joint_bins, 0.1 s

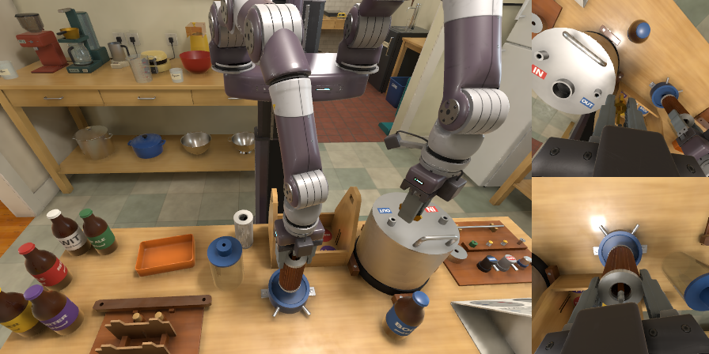R joints -17 71 15 61 0 34 8, 533 -48 177, 0 0 -100, 14 -99 0, 57. L joints -1 43 22 76 0 39 29, 524 184 316, -1 0 -100, 47 -88 -1, 18. Torso joints 935. Base. Camera 851 -145 695, -76 6 -64, 6 100 2

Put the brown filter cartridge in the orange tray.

128 115 128 136 127 132 130 127 128 128 128 128 128 128 128 0 128 128 128 128
